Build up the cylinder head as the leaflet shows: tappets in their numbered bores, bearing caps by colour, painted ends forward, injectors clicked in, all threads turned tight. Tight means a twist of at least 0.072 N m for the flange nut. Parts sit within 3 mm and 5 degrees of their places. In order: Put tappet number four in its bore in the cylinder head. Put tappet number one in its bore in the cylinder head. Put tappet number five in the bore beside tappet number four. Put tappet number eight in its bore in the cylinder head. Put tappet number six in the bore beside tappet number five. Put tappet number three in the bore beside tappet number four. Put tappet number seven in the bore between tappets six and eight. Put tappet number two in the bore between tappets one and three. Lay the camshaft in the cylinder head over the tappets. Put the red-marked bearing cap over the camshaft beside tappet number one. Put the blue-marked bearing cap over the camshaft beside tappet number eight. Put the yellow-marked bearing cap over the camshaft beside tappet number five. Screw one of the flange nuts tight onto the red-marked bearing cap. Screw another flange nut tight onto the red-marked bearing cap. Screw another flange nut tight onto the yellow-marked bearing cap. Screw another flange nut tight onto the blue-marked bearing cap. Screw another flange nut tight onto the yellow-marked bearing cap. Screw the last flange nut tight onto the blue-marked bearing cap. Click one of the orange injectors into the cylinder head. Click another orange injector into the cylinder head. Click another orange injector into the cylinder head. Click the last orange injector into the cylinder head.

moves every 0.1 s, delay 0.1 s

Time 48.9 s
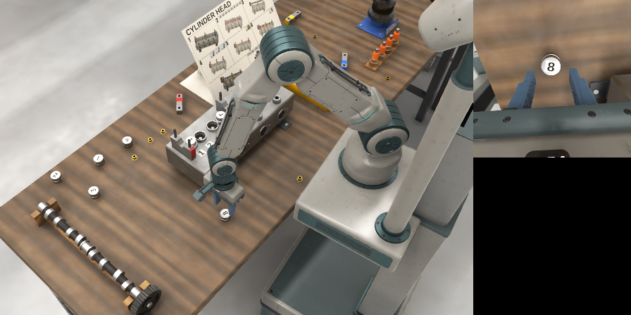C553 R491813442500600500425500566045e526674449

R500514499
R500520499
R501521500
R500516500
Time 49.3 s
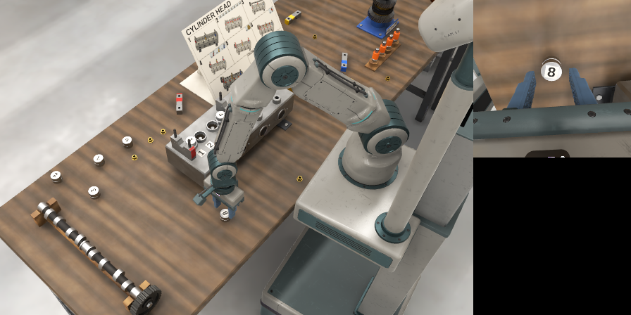C553 R491820442500600500425500566045e521680447

R500509500
R501504500
hold
R500500500
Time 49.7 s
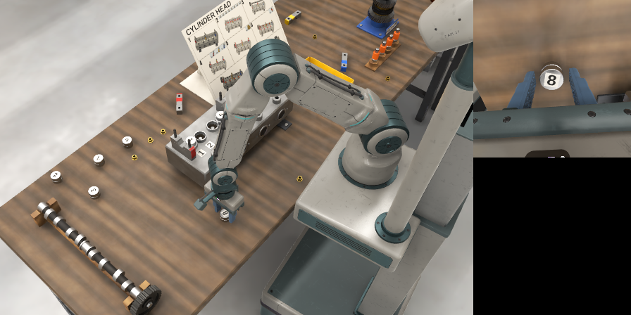C553 R492824442500600500425500566045e520682447

R500500500500500500475
hold
hold
hold
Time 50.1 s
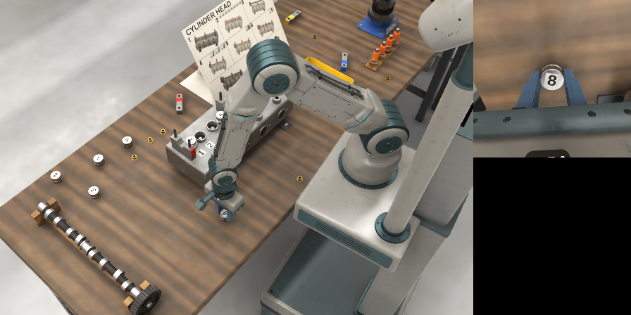C553 R492824442500600500425500566030e520682447

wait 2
R500493500
R500484502
R503470508
R507461515
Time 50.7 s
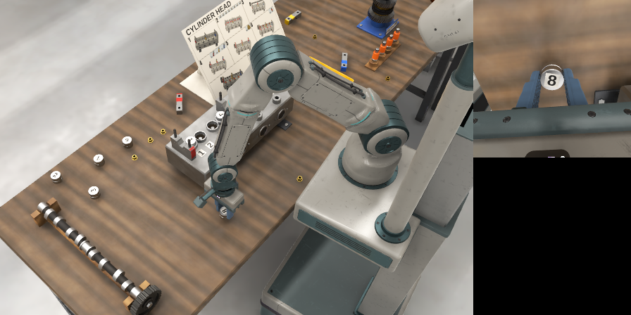C553 R492817443500600500425500566030e524677449

R511459525
R515463534
R518469541
R519473544
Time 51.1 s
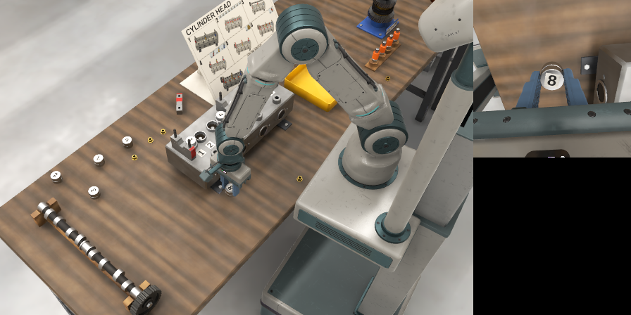C553 R498802457500600500425500566030e538664459

R519477546
R519480548
R518483549
R517485550
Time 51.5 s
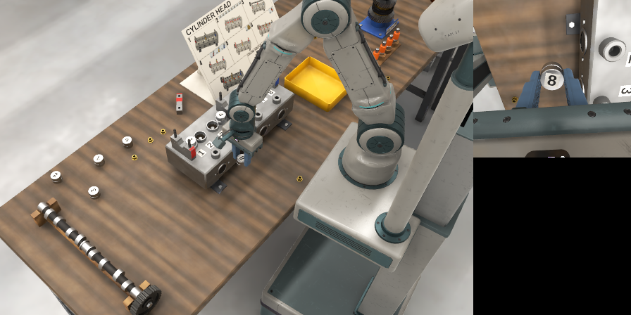C553 R506793477500600500425500566030e550658470

R515486550
R514488551
R513489552
R512490553e511499516
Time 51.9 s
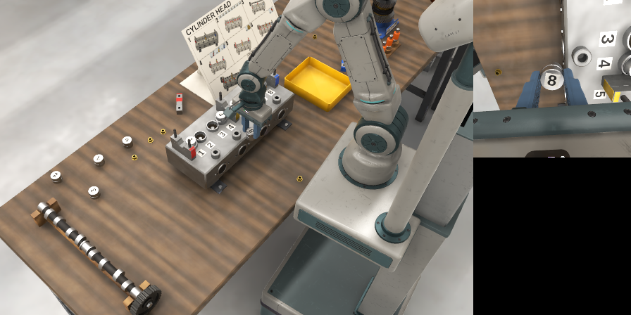C553 R513787498500600500425500566030e558656478

R511491553e507501517
R510493553e505503519
R508494554500500500500e504505521
R507494554
